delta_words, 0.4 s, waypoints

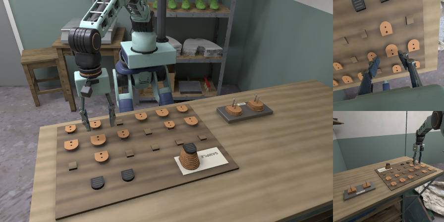R -213 495 654, 1 100 1, -94 1 -33, 66. Base. Camera 1407, 1 56 83, 100 -2 0

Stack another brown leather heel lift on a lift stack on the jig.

R left 14 down 28 near 5 tipaway 0
